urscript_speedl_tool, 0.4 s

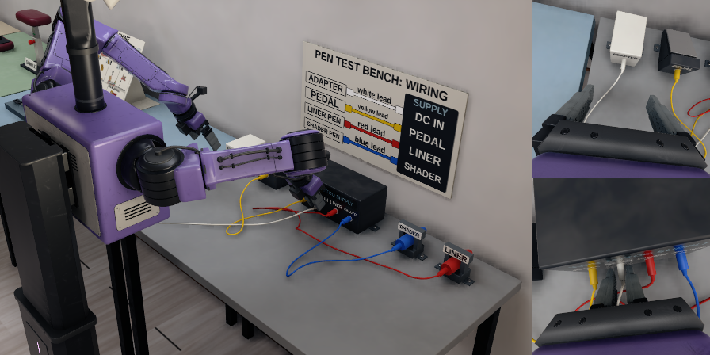R 144 969 1572, 38 86 35, 68 0 -74, 19. L -186 885 1802, 37 86 34, 68 0 -74, 94. Base. Camera 1023, 0 49 87, 100 0 0

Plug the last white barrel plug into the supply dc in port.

speedl(in_tool([-0.050, -0.001, -0.195, -0.01, -0.01, -0.01]), a=5) # right
rq_move(101) # right
speedl(in_tool([0.000, 0.000, 0.000, 0.00, 0.00, 0.00]), a=5) # left
rq_move(1) # left
set_base([0.000, 0.000, 0.000])
